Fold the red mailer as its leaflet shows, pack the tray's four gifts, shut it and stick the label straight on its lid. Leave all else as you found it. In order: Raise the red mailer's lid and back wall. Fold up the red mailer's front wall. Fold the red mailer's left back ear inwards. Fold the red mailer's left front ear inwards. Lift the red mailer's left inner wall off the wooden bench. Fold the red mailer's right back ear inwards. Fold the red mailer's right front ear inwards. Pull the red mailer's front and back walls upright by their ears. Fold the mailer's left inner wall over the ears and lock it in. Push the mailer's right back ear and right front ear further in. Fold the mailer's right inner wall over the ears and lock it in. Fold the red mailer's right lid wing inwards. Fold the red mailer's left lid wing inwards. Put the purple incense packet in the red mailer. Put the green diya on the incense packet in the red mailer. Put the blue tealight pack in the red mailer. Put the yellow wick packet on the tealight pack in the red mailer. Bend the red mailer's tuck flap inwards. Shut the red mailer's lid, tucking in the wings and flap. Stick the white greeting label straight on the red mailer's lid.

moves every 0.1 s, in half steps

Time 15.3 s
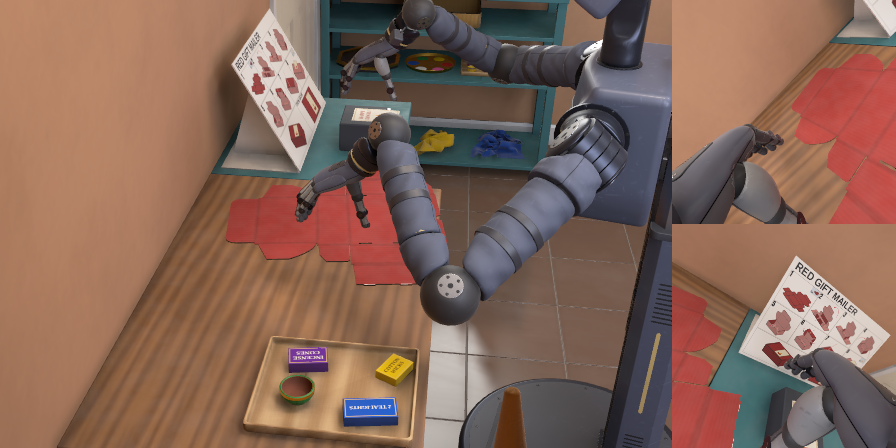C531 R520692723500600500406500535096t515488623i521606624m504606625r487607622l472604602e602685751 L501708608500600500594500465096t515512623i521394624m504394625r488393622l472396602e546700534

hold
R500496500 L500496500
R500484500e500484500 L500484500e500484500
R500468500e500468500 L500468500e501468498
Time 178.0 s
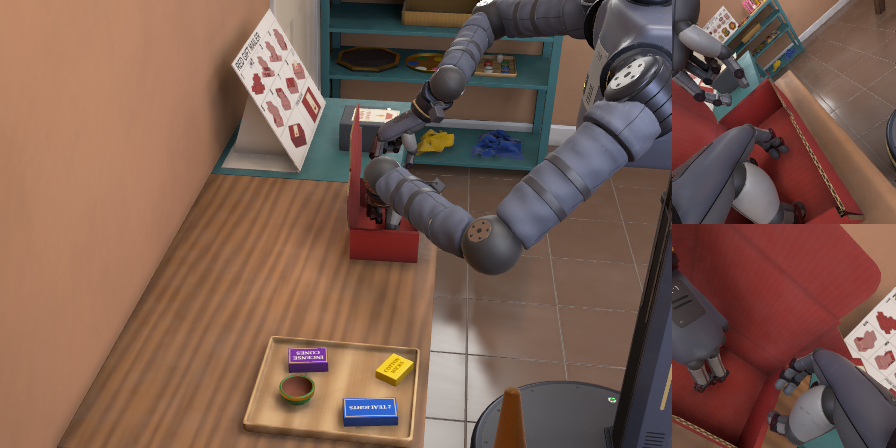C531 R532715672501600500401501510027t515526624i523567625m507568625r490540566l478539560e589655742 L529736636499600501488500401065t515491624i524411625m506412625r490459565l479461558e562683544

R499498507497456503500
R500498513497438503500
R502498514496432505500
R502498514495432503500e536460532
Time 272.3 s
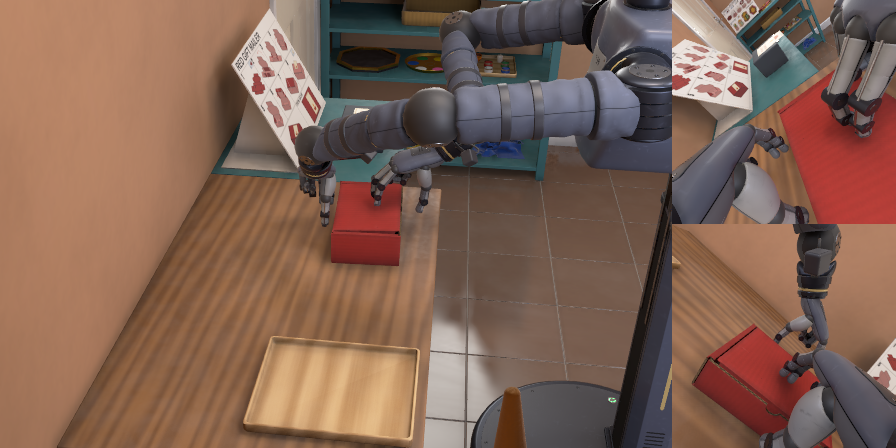C531 R534719642475597500403475499073t515501624i524590626m507588626r491540566l479540559e570656721 L496725645500600500497500400072t516497625i524410625m506410625r490460566l479461559e539640570

R539518496499500514500m499504500e505526491
R520526498500500510500
R508526499i500501500
R503522500500500500500
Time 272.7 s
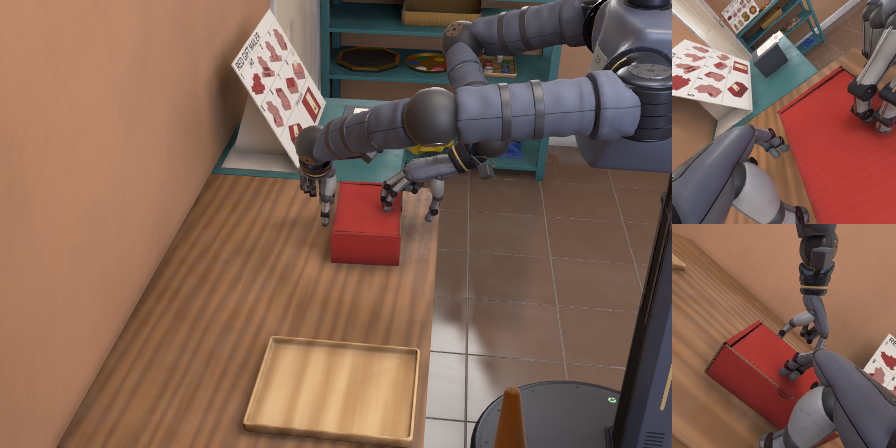C531 R538724642468595500405468499076t515501624i524592626m506593625r491540566l479540559e571661719 L496725645500600500497500400072t516497625i524410625m506410625r490460566l479461559e539640570

R500514500m500499500
R500510500m501499500
R497496500
R497478500
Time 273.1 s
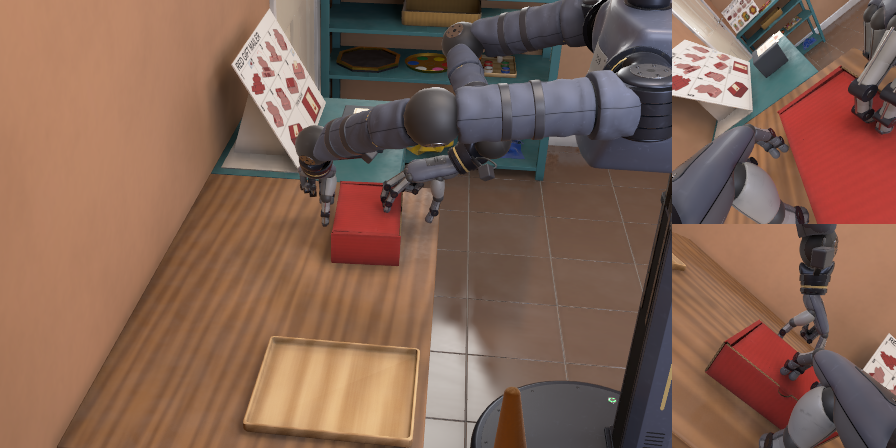C531 R538723642468595500405468499077t515501624i524593626m506593625r491540566l479540559e571662719 L496725645500600500497500400072t516497625i524410625m506410625r490460566l479461559e539640570

R494454501500500503500m500498501e492472507
R496442502499500507500m500500501e491466505
R497460500e495478506
R500486500
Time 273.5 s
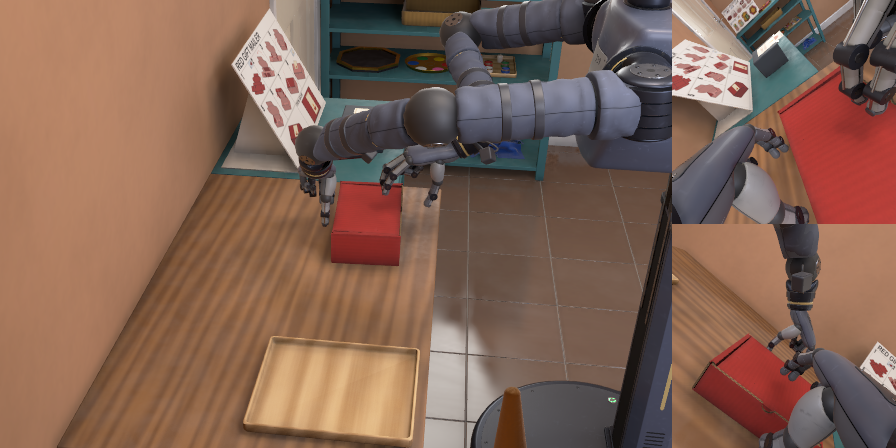C531 R537714642466594500406466499076t515501624i524593626m506593626r491540566l479540559e570656720 L496724645500600500497500400072t516497625i524410625m506410625r490460566l479461559e539640570

hold
hold
R503478544500502516500t500505500i500497500m500496500 L497460500t499498500i500504500m500504500
R507454587502506530500t500512500i500489500m500489500e540478571 L494422498t499490500i500512500m500512500e498454478
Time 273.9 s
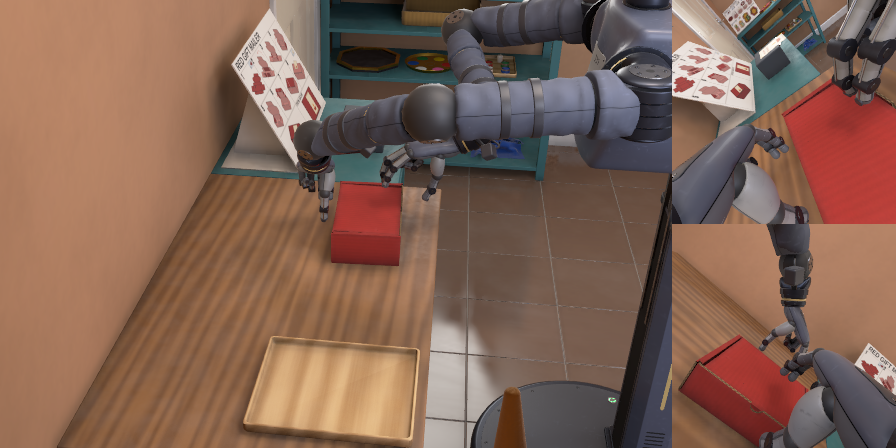C531 R537710648458591501409458500072t515504624i524591626m506590626r491540566l479540559e571656724 L495719645500600500497500400069t515496625i524412625m506412625r490460566l479461559e539638569

R510448606502508535500t500512500i500489500m500488500e550470581 L504420485506498502500i500512500m500512500
R511454604501508534500t500511500i500489500m500488500e560474579 L519444467512494502500t500491500i500512500m500512500
R516474605501506527500t500511500i500488500m500488500e585486589 L532468438520488501500t500491500i500505500m500505500
R523496608502504520500t500509500i500495500m500494499e616498596 L544484420527484501500t500492500i500505500m500505500
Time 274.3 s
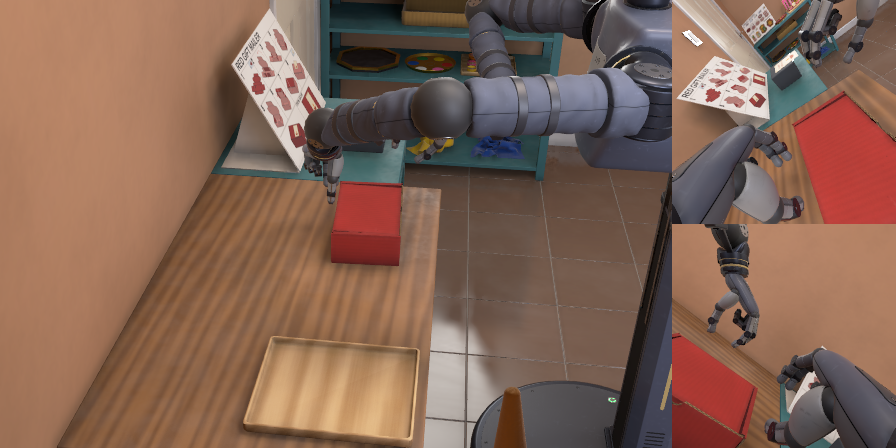C531 R540702672439579504421439504041t515518624i524575626m506574626r491540566l479540559e586650742 L500708635499599511504511401043t515483625i524425625m506425625r490460566l479461559e541629553

R528506612502504514500t500502500i500494500m500495500e638500590 L552490416530484501500t501491498i499506499m500506498r500500499l500499499
R529506613502504514500t500502500m500498500e651496578 L554490420529484503500t500498500i500502500m500502500r500500501l501500500
R528506615500502516500t500504499i500495499m500496499 L554494420529484503500t500491498i499505499m500504499r500500499
R527506617500502516500t500502500i500499500m500499500 L549494424527486501500t499501501i500498501m500498501r500500501l500500501
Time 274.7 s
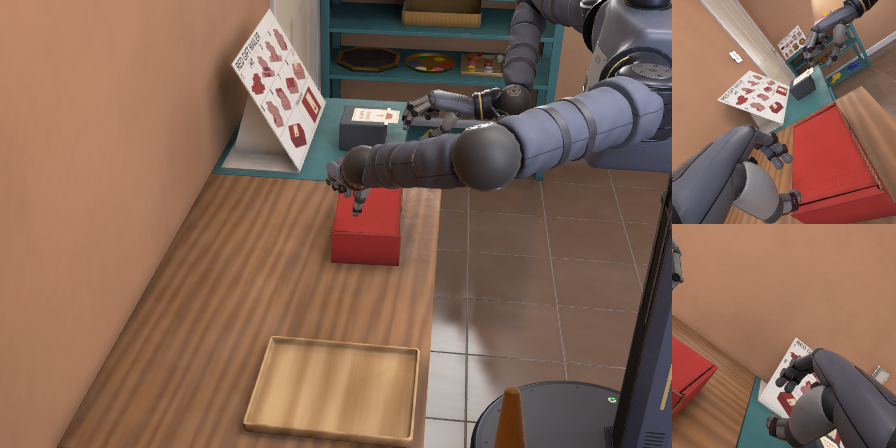C531 R546703697431572506428431505033t515523624i524570625m506570625r491540566l479540559e618648759 L511706618493594532515533407030t515475624i523430625m506430625r490460566l479461559e553634523

R526506614500504516500 L527498450516492500500t500502500i500498500
R526506614502504517500
R524508617502504514500 L500502503
R524508617502504514500
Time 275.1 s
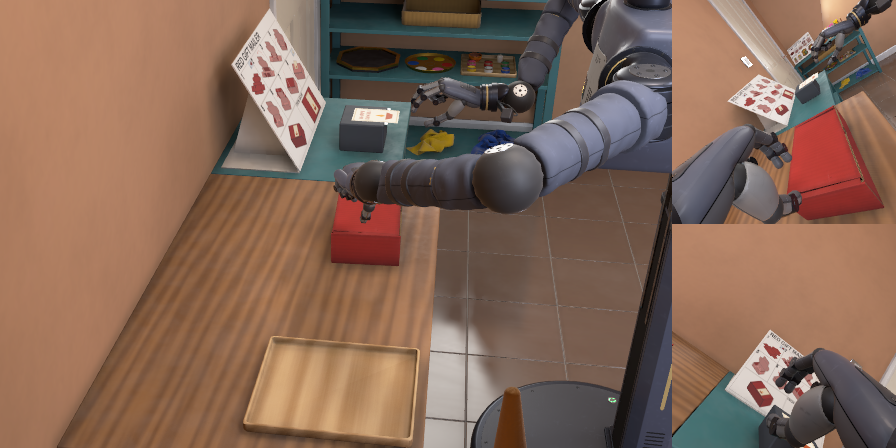C531 R552704723423564509437423506034t515522624i524571626m506571626r491540566l479540559e641640763 L513706615493593536517537409037t515479624i524428625m506427625r490460566l478461560e559638515

R526506614500504516500 L500500500500500500500
R526504611500504516500 L500500497
R520508606500502516500
R509520597500502516500
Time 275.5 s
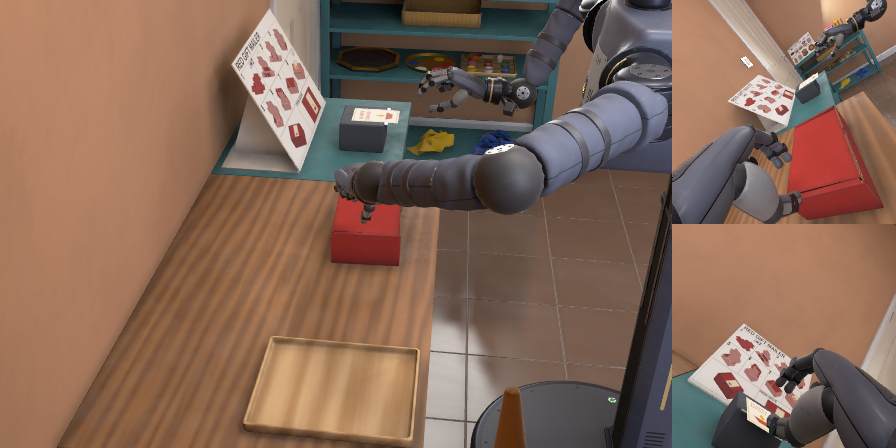C531 R557706747416554510446416506034t515522624i524571626m506571626r491540566l479540559e650636762 L513706614492593537517537409037t515479624i524427625m506427625r490460566l478461560e560638515

R475552562502502517500
R447574524503502518500
R458554502501502511500
R484518497
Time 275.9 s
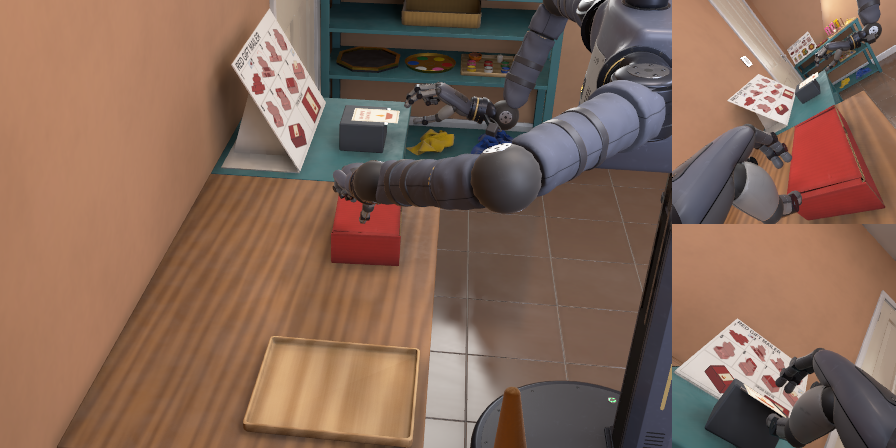C531 R549717753412545511455411506034t515522624i524571626m506571626r491540566l479540559e634647762 L513706615493593536518537409037t515479624i524427625m506427625r490460566l478461560e560638515

hold
hold
hold
hold
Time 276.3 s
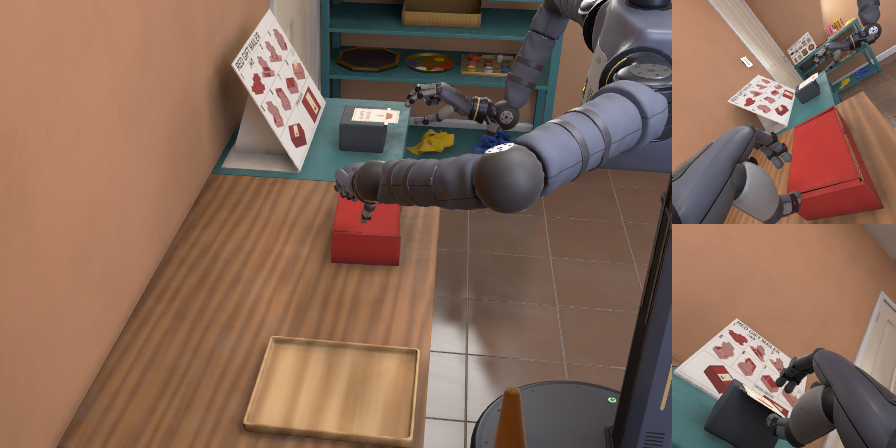C531 R549717753412545512455411506034t515522624i524571626m506571626r491540566l479540559e634647762 L513706614493593536517537409037t515479624i524427625m506427625r490460566l478461560e559638515

R496502499 L497502500
R497502497 L497502500
hold
R500500500
hold
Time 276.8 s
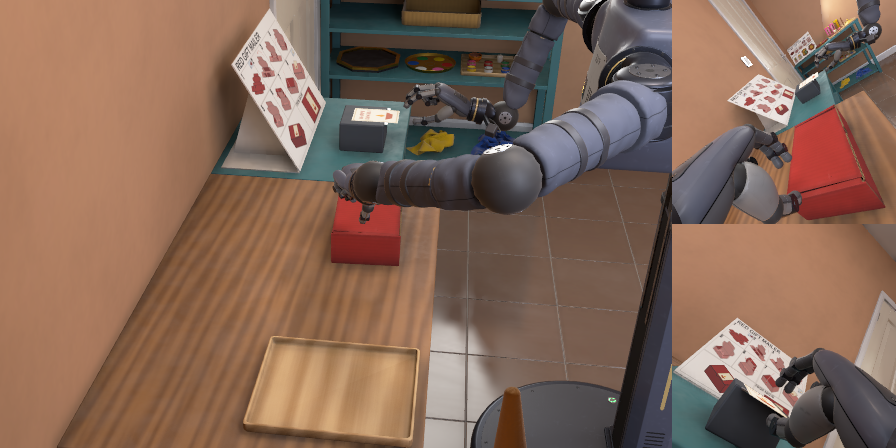C531 R549717753412545512455411506034t515522624i524571626m506571626r491540566l479540559e634647762 L513706615493593536517537409037t515479624i524427625m506427625r490460566l478461560e559639515

hold
R485512506502500504500t500501500i500498500m500499500
R471522510501500508500t501510498i500494499m500495498r499500499
R468520508t500503500i500496500m500496500r499500500
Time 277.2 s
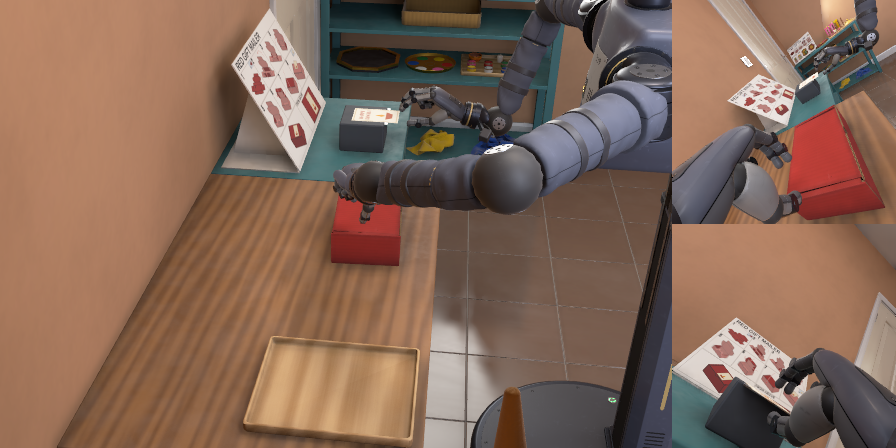C531 R545720754410542512458409505026t515527624i524568625m506568625r490540565l479540559e630651761 L513706615493593536517537409037t515479624i524427625m506427625r490460566l478461560e559639515

R472510506t500509499i499495499m500495499
R475504506t501517495i499491497m499491497r500501497l500500498
R478504502t500498500i500501500m500501500r500500501l500500501
R484502500
